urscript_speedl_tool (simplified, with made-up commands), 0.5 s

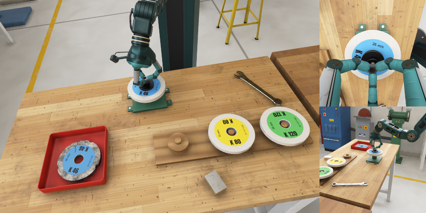R -105 582 607, 0 100 0, 40 0 92, 14, tips 0 -16 135, 13 8 135, -13 8 135. Base. Camera 697, -7 77 63, 100 9 0

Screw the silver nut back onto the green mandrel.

speedl(in_tool([0.000, 0.000, 0.006, 0.00, 0.00, 0.03]), a=5)
rq_move(255)
set_thumb([0.000, 0.000, 0.000])
set_index([0.000, 0.000, 0.000])
set_middle([0.000, 0.000, 0.000])
set_base([0.000, 0.000, 0.000])
